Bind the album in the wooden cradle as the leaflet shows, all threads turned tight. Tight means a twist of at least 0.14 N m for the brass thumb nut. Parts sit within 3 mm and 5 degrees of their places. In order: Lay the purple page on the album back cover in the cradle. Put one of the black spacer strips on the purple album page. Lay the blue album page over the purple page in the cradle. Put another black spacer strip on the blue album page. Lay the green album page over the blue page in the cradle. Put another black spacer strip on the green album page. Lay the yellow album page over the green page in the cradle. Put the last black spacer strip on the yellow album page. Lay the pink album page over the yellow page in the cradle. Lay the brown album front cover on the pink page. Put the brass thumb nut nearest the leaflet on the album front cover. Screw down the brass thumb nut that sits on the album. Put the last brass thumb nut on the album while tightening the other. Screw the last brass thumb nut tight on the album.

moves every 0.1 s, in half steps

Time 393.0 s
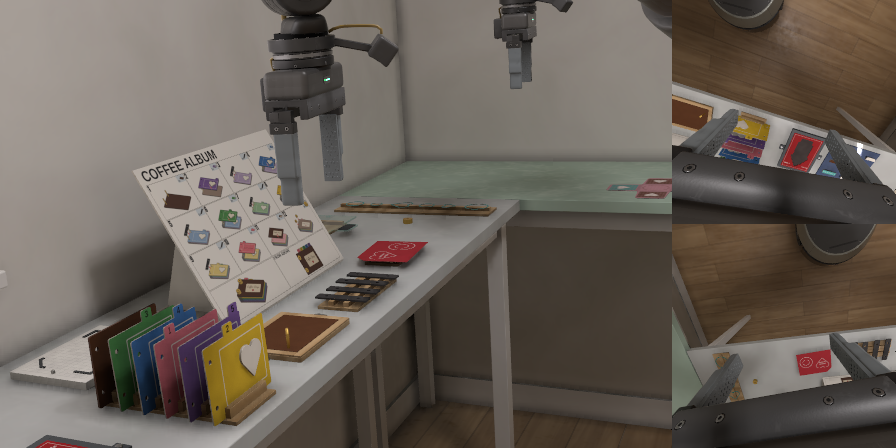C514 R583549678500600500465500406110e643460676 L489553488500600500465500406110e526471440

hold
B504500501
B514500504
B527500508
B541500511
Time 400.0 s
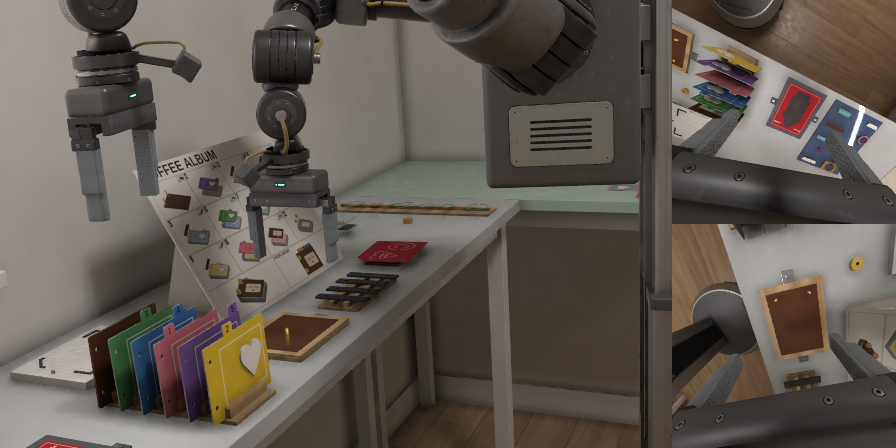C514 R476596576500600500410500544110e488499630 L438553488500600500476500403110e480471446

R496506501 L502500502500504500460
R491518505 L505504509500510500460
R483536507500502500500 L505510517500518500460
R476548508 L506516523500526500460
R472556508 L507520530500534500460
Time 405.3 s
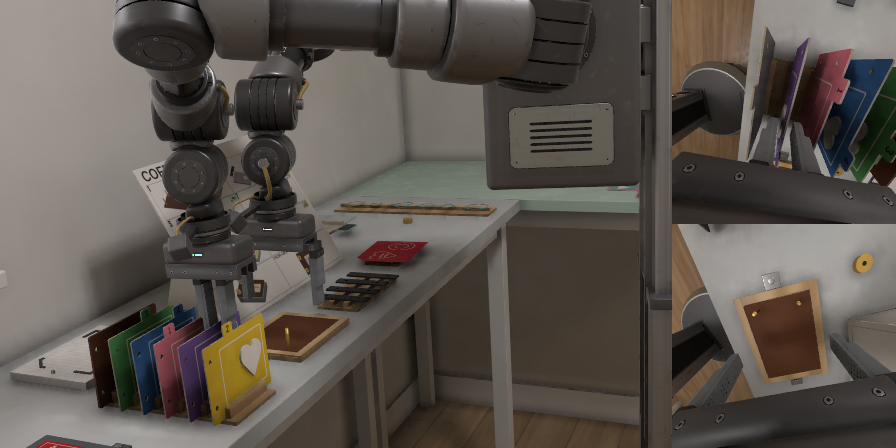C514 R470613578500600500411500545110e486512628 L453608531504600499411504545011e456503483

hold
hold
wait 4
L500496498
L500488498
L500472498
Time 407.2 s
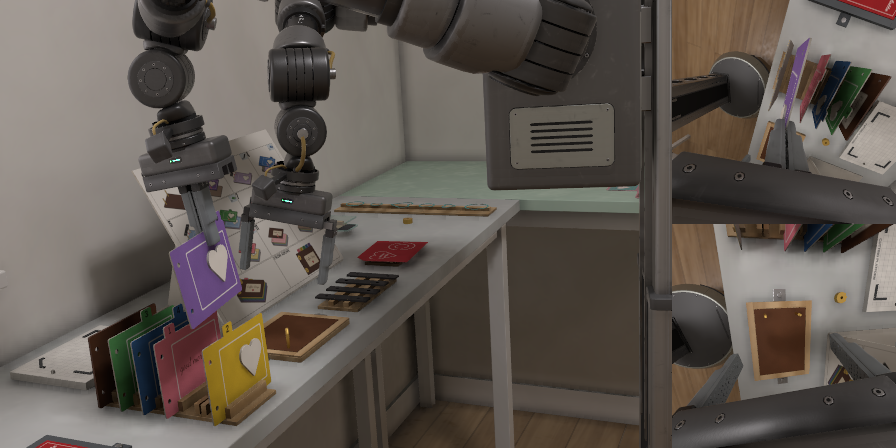C514 R471600574477597499405478523110e487501626 L452577534519598499408518533001e461484482

R505448481502472527500 L512502553497472469500
R506448479502472527500 L512502551499472469500
R508446477502472527500 L512500551499472467500
R506446477502472527500e512452476 L510500552499472467500
R506446477502472527500 L510500552497474469500
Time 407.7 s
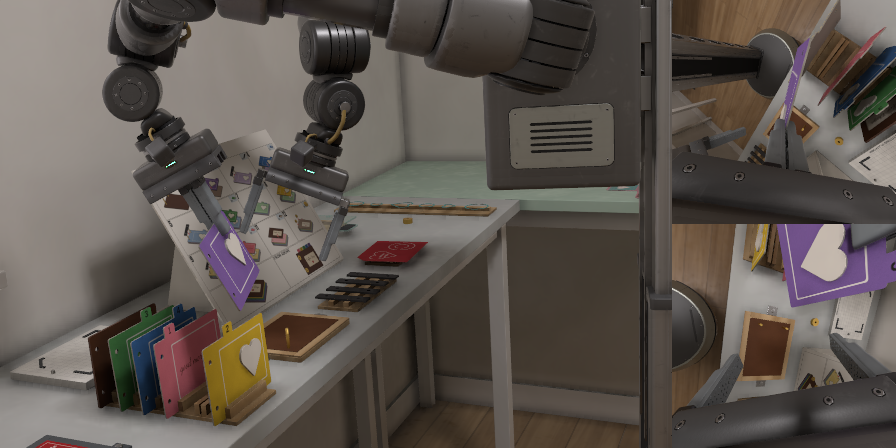C514 R473587568457590492410457500110e490490622 L455577547544589505411544511001e458492494

R506448479502472527500 L509500554497474469500
R507448479502472527500 L511500555497472469500
R506454479502474525500 L510500552497472469500
R499464480503478521500 L510500552499472469500
R493482481501484516500 L508498550499474469500e502528539
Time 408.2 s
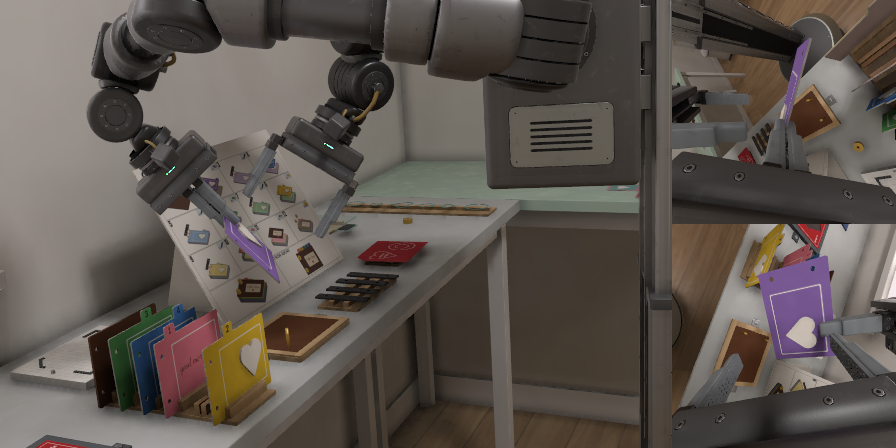C514 R474576563442579482423439480110e492481617 L457577560564575515425566491001e457501507

R486498486500490510500 L507498546499476471500e501522529
R485510490501494506500 L504498535498482477500
R488512496 L504500525498488486500
R492510497 L502500514499492492500
hold
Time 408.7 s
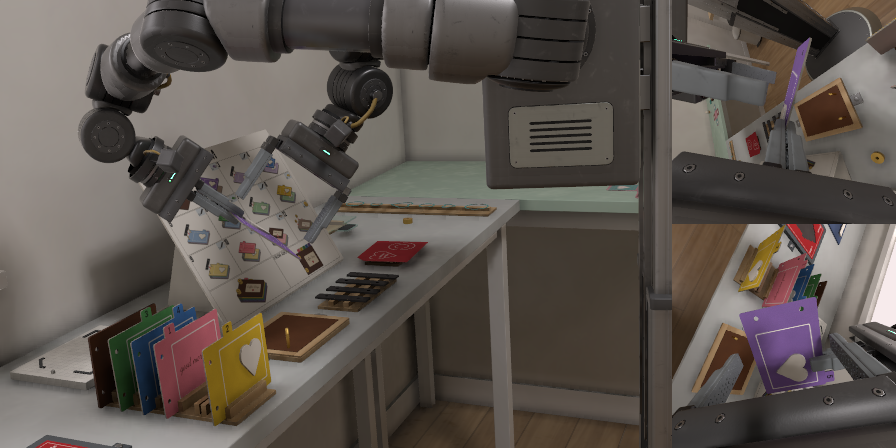C514 R471577561439576480428435476110e491484616 L458577568573564524439577480001e457505512

hold
hold
hold
R498502500
R496504499
R492510497498500498500
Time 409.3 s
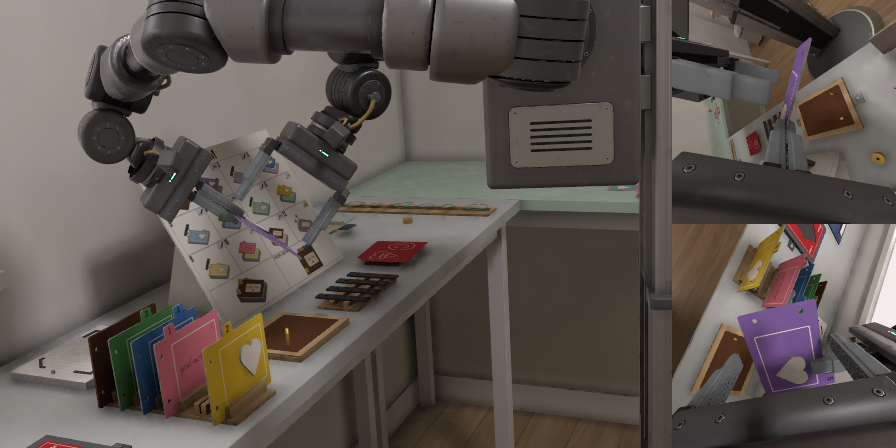C514 R470577561439576480428435476110e491485617 L458577568573564524440577480001e457506512

R488516496
R487518496
R487518496
R489512494
R493508495500500498500
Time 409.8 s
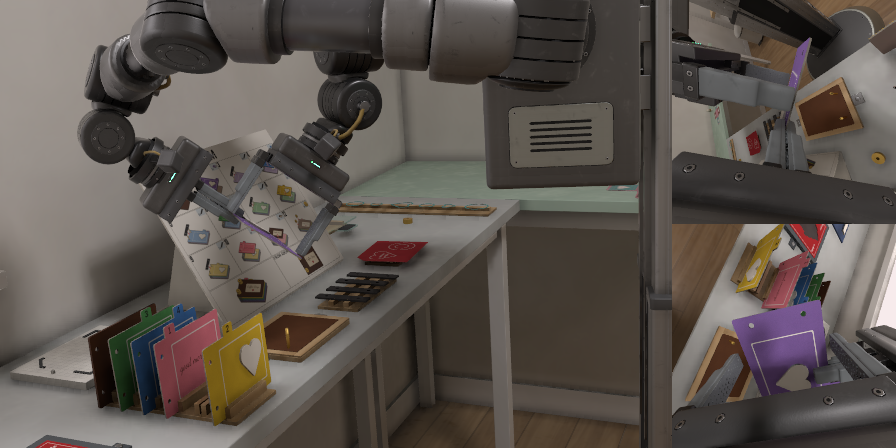C514 R467581560440577479427436476110e489490619 L458577568573564524440577480001e457506512

R496504497
R500502500
hold
R502498500500500500486
hold
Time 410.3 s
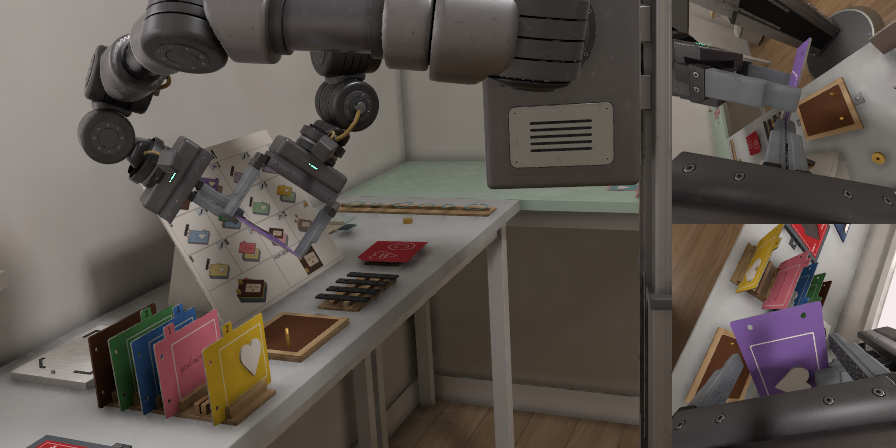C514 R467582559440577479426437476102e489490619 L458577568573564524440577480001e457506512

hold
R500500500
hold
R500500500500500500496
L500500500500500500523
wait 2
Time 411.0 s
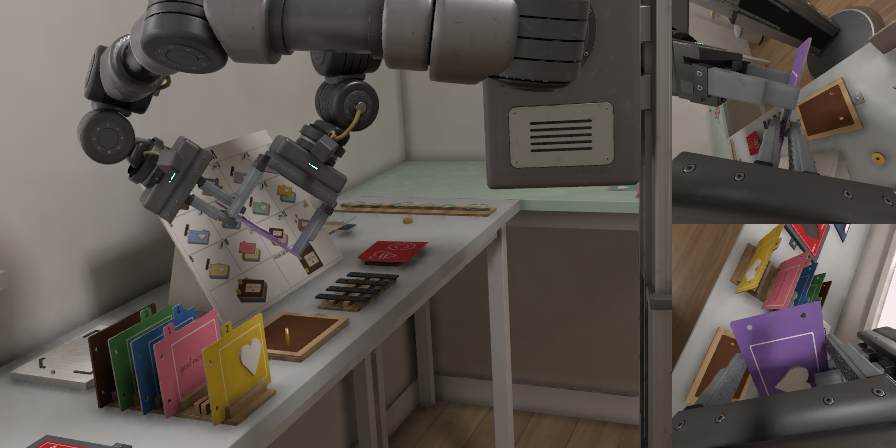C514 R467582559440577479426437476099e489490619 L458577568573564524440577480019e457506512

hold
hold
hold
L496494499
L490488496
R502504502500504498500 L479482493502502502500
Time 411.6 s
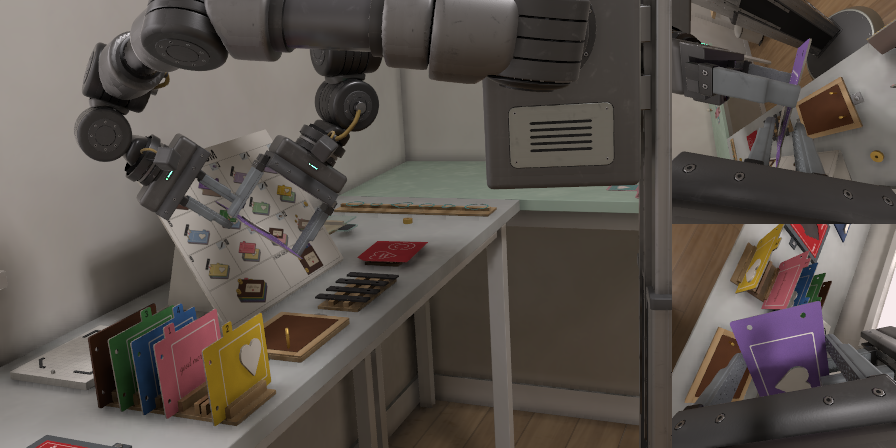C514 R467582559440577479426437476099e489490619 L457575568573564524440577480024e458505513

R501510506499508494500 L472480485501504506500
R500520510500512488500 L469484481500508510500
R501530516499518484500 L472492475499514516500
R503538521498524477500 L474504471500520522500
R502542525498528473500 L479512466502524527500
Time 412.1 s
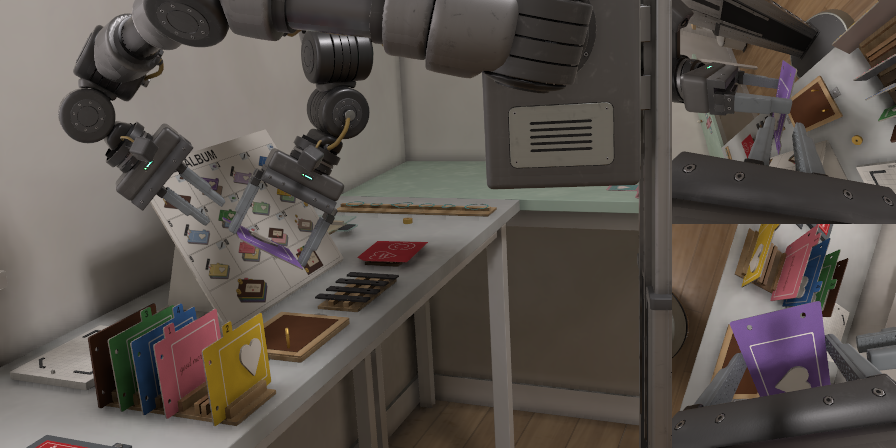C514 R467588563448585486416447489099e488493620 L450573562567572517429569488024e460498516

R502544525499530471500 L481520465503526529500
R502546525499530471500 L481520465503526531500
R504546525498528473500 L481520467503526531500
R504544525498528473500e496526513 L483518469503526531500
R504544525498528473500 L481518469501526531500
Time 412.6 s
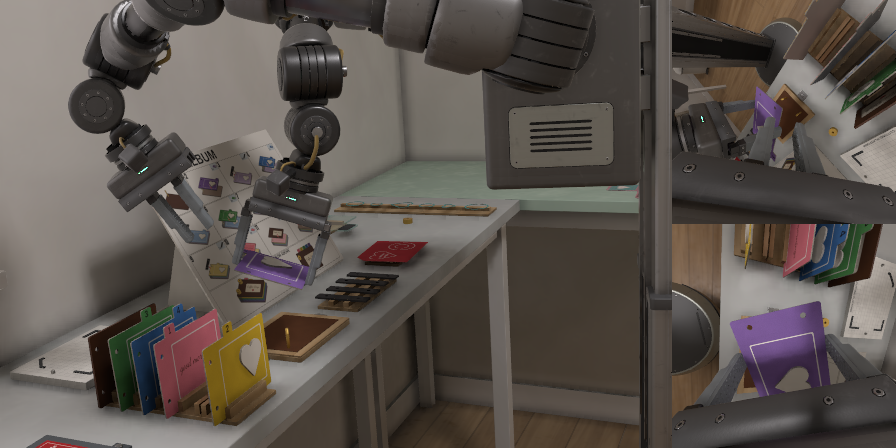C514 R468600569468595496406468511099e487501623 L446578554549587507413549507024e460491510

R502542525498530473500 L481518467501526531500
R504542523499530471500 L481518467501526531500e498488461
R504542523499530471500 L481520467503526531500
R505544521498528473500 L479518466503526531500
R503542519498526475500 L479518468503526531500e497494457
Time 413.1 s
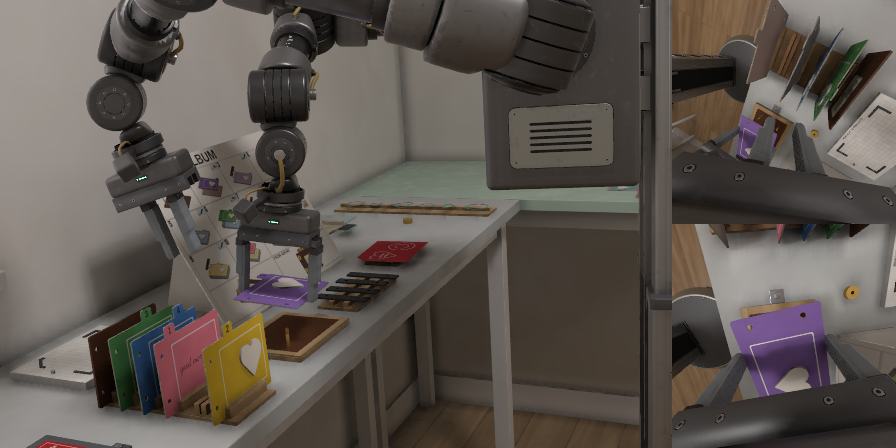C514 R469610574490599500407491535099e486510626 L441583546526597500407525528024e460488502

R503540517499522480500 L480516470501526531500e497500459
R504536513499516484500 L482520473501524529500e495510459
R503532509500510490500 L484528475500520524500e494518465
R501526504 L487536480501516518500e492522472
R500520500 L494544489500510512500e494522489
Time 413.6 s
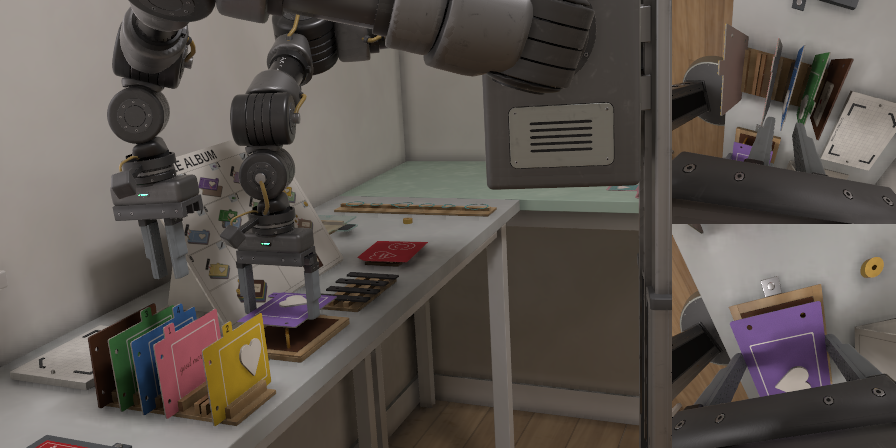C514 R469618577500600500411500545099e486517627 L437590540506600498410506544024e458491492

R500514500 L497544495e492528497
R500510500 L500536500e494524501
L500524500500500500500
L500512500
hold
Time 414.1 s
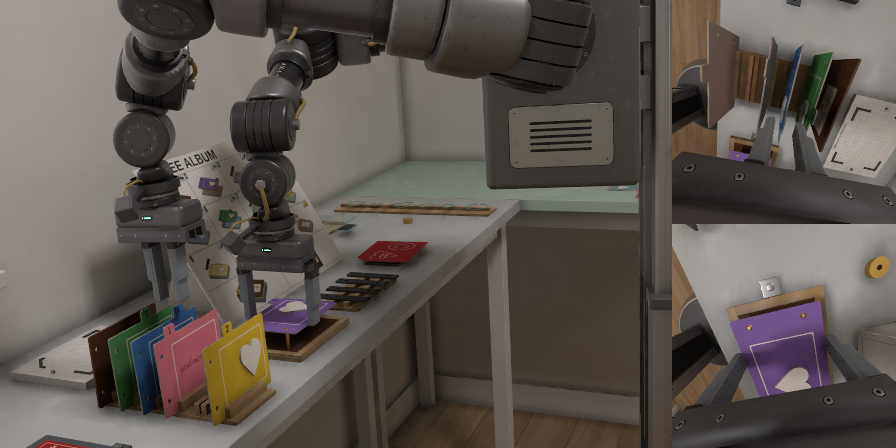C514 R469620577500600499410500545099e486519626 L436596540504600498411504545024e457495493

hold
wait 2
R500504500 L500504500
R500508500 L500508500
R502514500 L500518498
R502518500 L500524500
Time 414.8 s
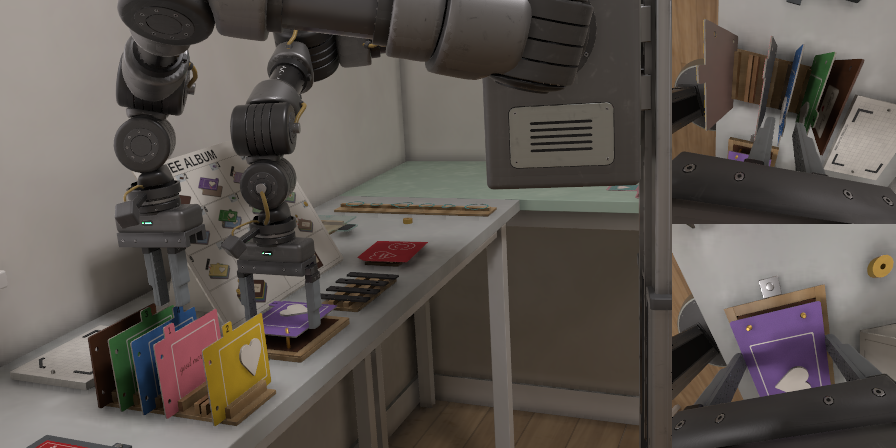C514 R469622577500600500410500545099e486520626 L436599539504600498411504545024e457496493

R500524500 L500532500
R500524500 L502534500
R500518500 L502534500e494534499
R500510500500500500511 L500528500e494536497
L500522500
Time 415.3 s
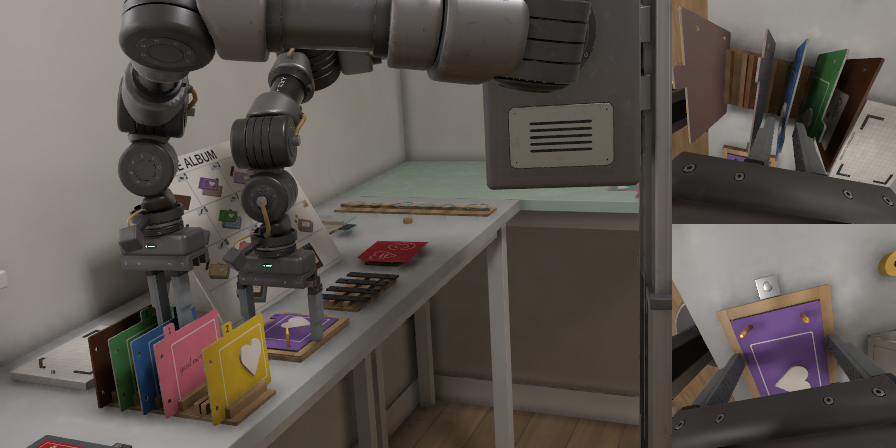C514 R469626577500600500410500545110e486524626 L436606540504600498411505545024e455504493

L500514500
hold
R502500500
hold
L500500500500500500476
hold
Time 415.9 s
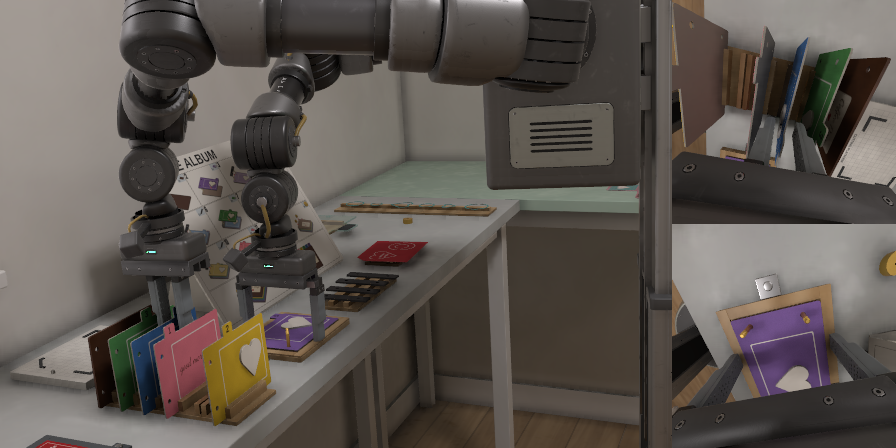C514 R469626577500600500410500545110e486524625 L436608540504600498411504545024e455505493

hold
R500500500
hold
hold
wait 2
R500492500 L500492500
